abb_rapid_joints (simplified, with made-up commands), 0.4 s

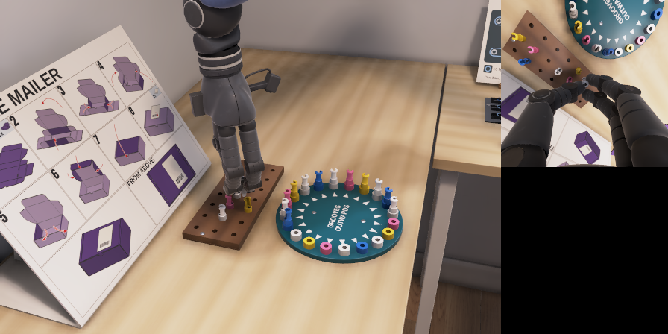R joints 134 20 -125 96 -69 42 29, 763 -86 86, -7 2 -100, -66 75 6, 0, tips 0 -10 176, 15 11 178, -15 6 176. Torso joints 313. Base. Camera 477 541 538, 33 -78 -53, -93 -36 -5
MoveAbsJ [133.7,20.3,-124.6,96.3,-69.5,42.2,28.6], v10, fine, tool0;
g_MoveTo 0.0;
Set_thumb [0.0,-9.5,175.8];
Set_index [15.2,11.2,178.3];
Set_middle [-15.2,5.9,176.2];
Set_torso [312.9];
Set_base [0.0,0.0,0.0];

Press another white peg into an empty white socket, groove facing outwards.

MoveAbsJ [138.2,19.3,-125.4,105.5,-65.5,43.0,2.4], v200, fine, tool0;
Set_thumb [0.0,-4.4,173.7];
Set_index [15.2,3.5,175.6];
Set_middle [-15.2,5.2,176.1];
Set_base [-0.1,0.0,0.0];
